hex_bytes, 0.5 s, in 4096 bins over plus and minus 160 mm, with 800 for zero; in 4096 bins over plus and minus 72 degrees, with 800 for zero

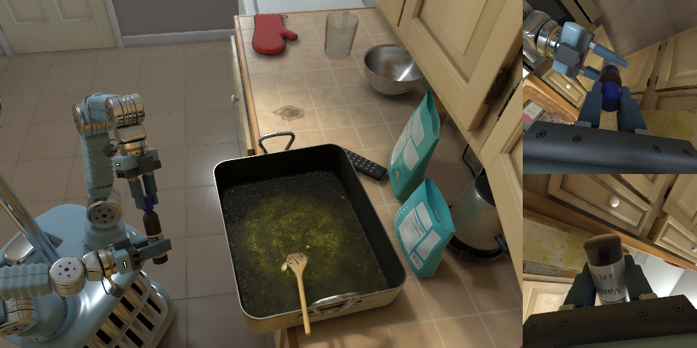R -247 896 553, 83 19 52, -53 54 65, 40. L -277 800 609, 16 82 -55, 65 34 68, 25. Camera 1820, 0 75 66, 100 0 0

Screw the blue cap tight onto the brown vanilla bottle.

800800800800800800ABB8058047FE806804E61FFF
